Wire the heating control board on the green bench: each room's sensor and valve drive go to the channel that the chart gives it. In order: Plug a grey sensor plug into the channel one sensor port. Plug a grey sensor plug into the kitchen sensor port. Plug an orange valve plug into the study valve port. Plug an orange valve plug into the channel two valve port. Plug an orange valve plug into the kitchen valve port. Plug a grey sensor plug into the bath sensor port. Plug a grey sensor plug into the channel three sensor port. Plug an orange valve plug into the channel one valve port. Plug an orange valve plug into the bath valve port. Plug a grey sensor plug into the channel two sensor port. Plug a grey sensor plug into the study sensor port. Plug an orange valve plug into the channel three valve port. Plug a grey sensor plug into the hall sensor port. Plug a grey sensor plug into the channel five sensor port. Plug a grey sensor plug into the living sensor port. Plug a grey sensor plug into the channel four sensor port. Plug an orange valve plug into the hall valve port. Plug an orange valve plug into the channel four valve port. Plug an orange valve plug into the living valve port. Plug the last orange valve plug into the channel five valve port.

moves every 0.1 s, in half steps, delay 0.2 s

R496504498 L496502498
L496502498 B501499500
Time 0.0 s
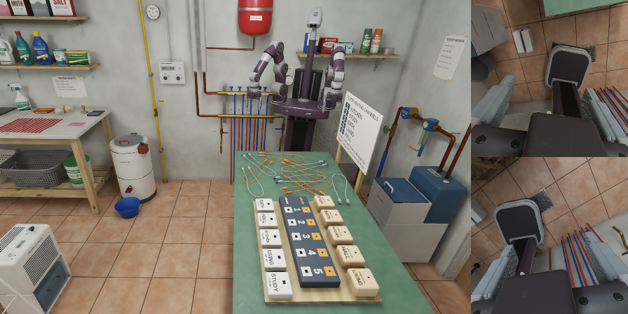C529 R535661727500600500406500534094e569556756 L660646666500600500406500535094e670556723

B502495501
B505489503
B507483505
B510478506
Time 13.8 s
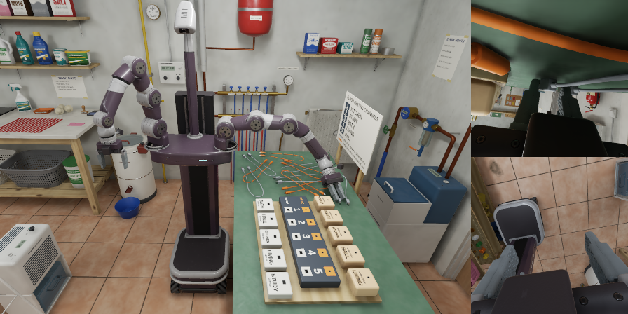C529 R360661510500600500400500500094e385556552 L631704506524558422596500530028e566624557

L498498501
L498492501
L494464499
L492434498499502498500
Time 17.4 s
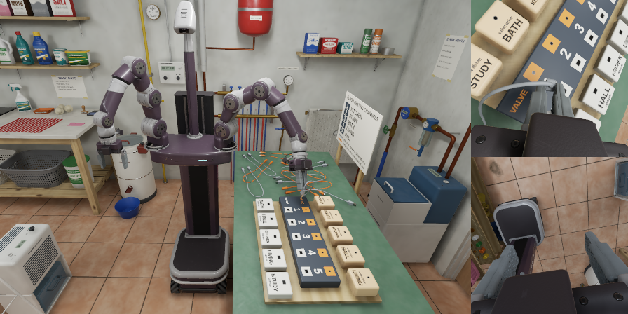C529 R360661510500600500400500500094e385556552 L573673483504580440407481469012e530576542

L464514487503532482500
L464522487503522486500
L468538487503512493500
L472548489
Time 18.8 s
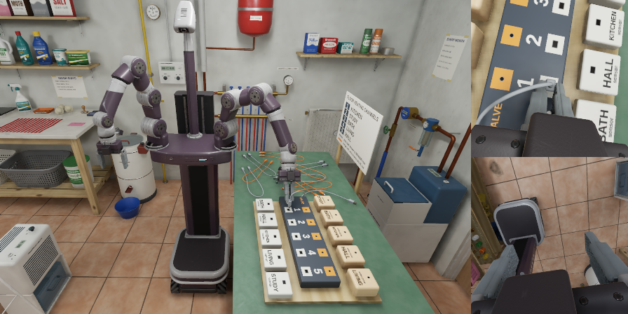C529 R360661510500600500400500500094e385555551 L560684478501582443400499498012e527581536

L498506501
L498506501
L498508501
L498508501
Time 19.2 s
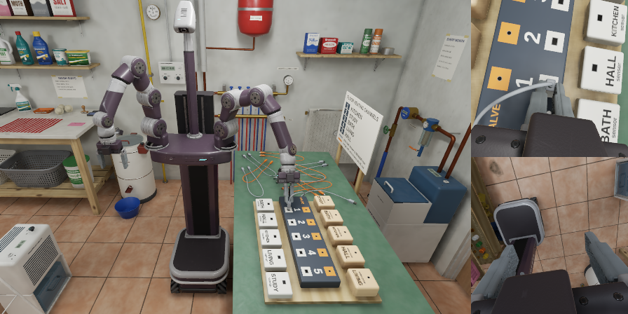C529 R360661510500600500400500500094e385555551 L560686478501583444400501499012e527582535

L499510503
L499510503
L498512501
L498514501
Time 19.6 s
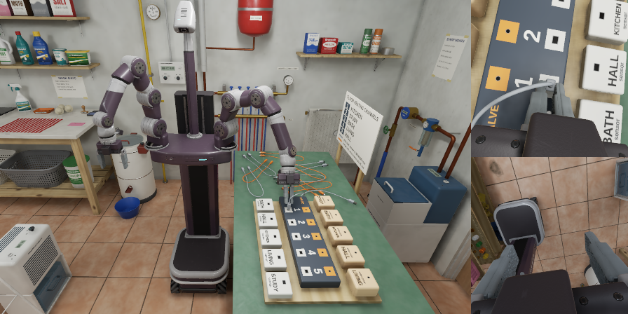C529 R360661510500600500400500500094e385555551 L560688478501583444400501499012e528583535

L498512501
L498514501
L498516501
L498520501
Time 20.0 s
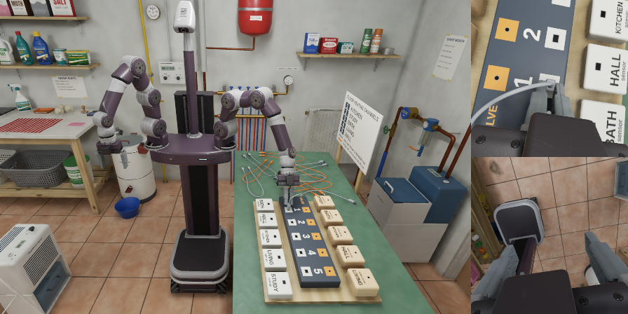C529 R360661510500600500400500500094e385555551 L560689478501582443400501499012e528585535

L498520501
hold
hold
hold
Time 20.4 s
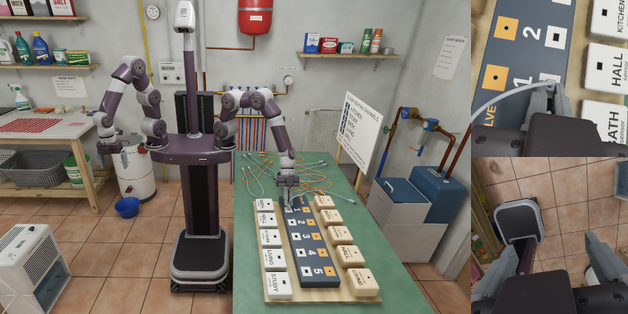C529 R360661510500600500400500500094e385555551 L560690478501582443400501499012e529586535

L499508503
L501502502503500501515
hold
hold
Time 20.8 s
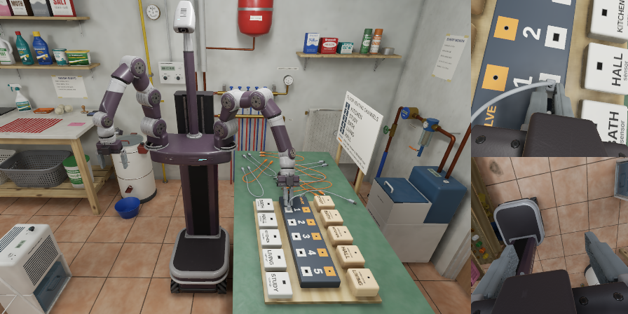C529 R360662510500600500400500500094e385555551 L560690478501582443400501499012e529586535

L499496503
L498492504
L497472518
L499448532
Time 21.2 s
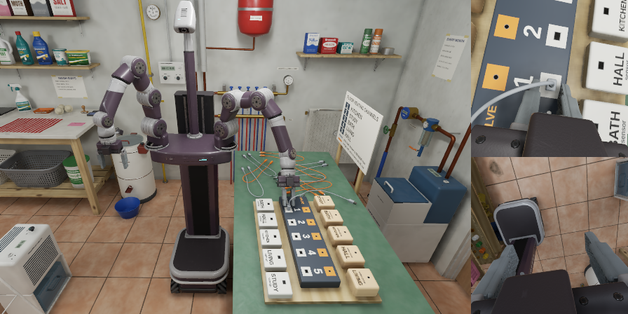C529 R360661510500600500400500500094e385555552 L560691478501582443400501499027e529586534

L503416538
L508398535501498502500
L509414522500486507500
L512444511497472514500
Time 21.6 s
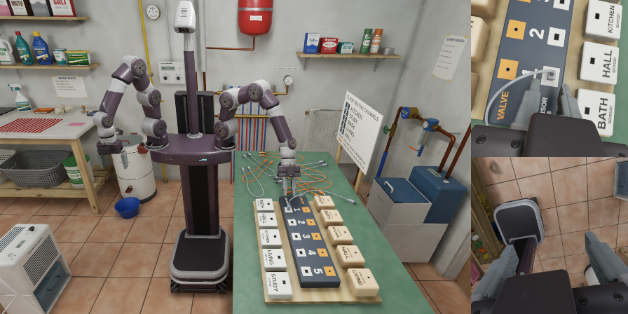C529 R360661510500600500400500500094e385555551 L560678484502582443400501499027e525578540

L520460509494460520500
L532462513493452523500
L541468517493448526500
L548476520490448525500
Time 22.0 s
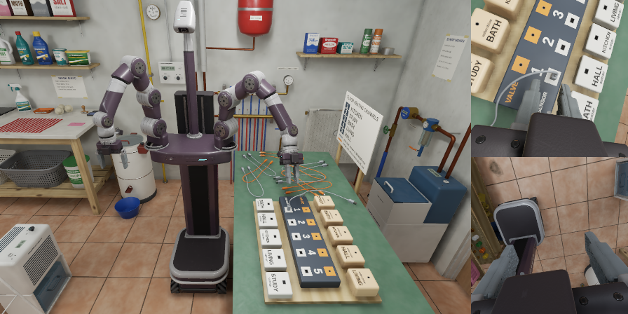C529 R360661510500600500400500500094e385555551 L563667487505581442402492481027e520569545

L550484523488448526500
L552488522488448526500
L553492521487448525500
L553496521485450526500
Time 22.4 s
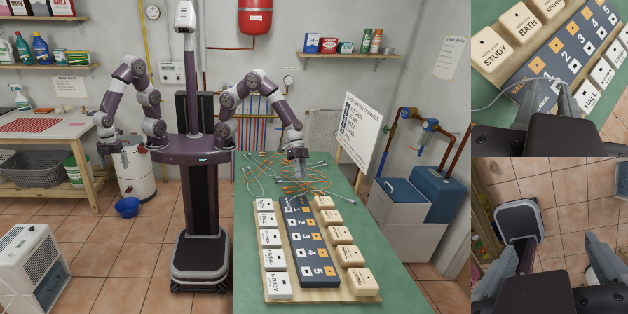C529 R360661510500600500400500500094e385555551 L573661490512579440420472447027e522568548

L553498524484450527500
L553498524484450527500
L553496524484450527500
L552496522483450525500
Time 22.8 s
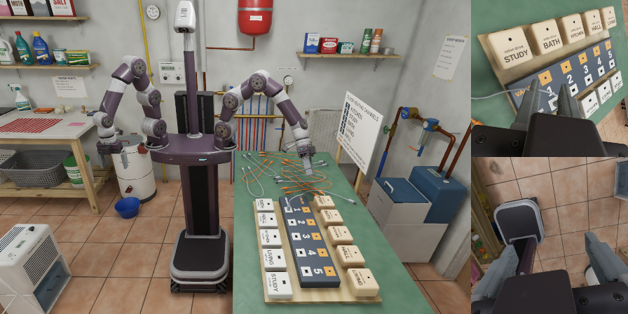C529 R360661510500600500400500500094e385555551 L586661495520576438456450425027e527569550

L552496522481450526500
L552496522479452527500
L552498522477452527500
L553496524477452527500
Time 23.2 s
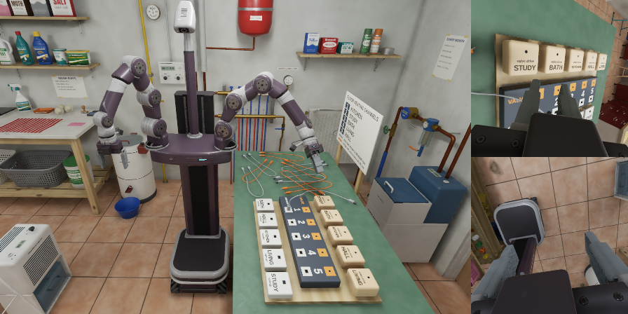C529 R360661510500600500400500500094e385555551 L596660499527573437491437423027e532571551

L553496524477454527500
L552496522477454527500
L552496522475454528500
L552498522472456527500
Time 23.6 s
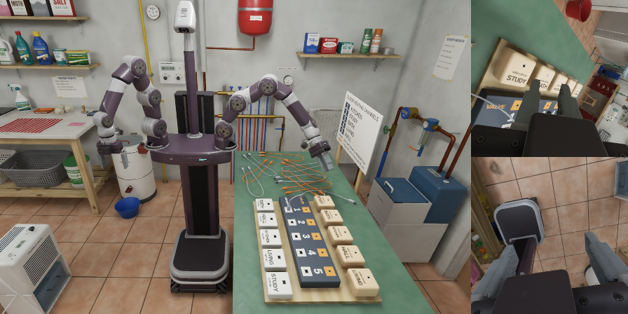C529 R360661510500600500400500500094e385555551 L609660504535569436535427441027e537574553

L550502523472456527500
L550508523472456527500
L547514522469456526500
L542522518468458527500
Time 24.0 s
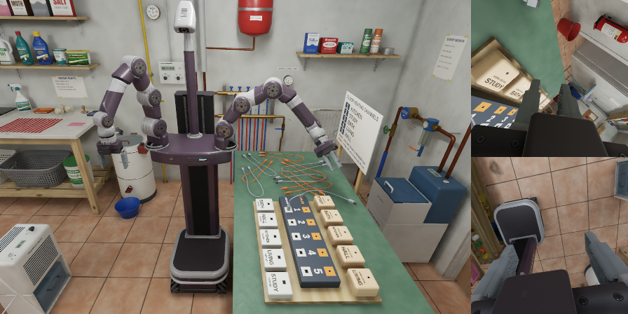C529 R360661510500600500400500500094e385555551 L619660508541565436562429467027e543578555

L538530516468458527500
L533538515468458527500
L524544511468460527500
L517548508465460527500
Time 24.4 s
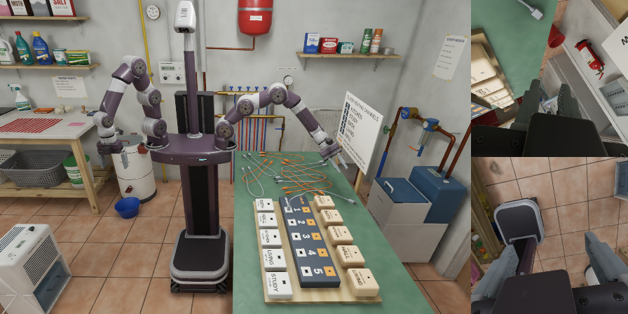C529 R360661510500600500400500500094e385555551 L630666512548559435582444510027e549585557

L510550505465462527500
L507550503465462527500
L504548502464464525500
L502546503466468524500
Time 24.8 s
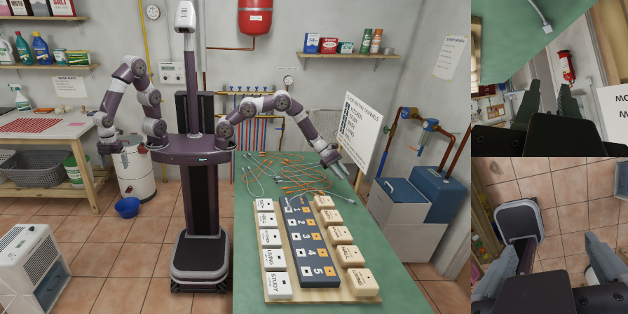C529 R360661510500600500400500500094e385555551 L633676514554555436584465541027e555594557

L502540503471474521500
L501536502476478515500
L503546501486488509500
L504554502
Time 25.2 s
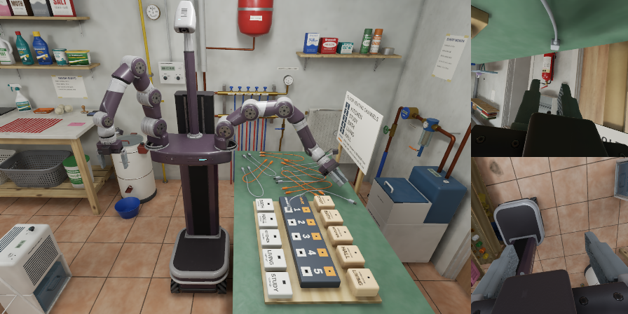C529 R360661510500600500400500500094e385555551 L635686514560549436574496567027e558602557

L501538502
hold
hold
L497496502
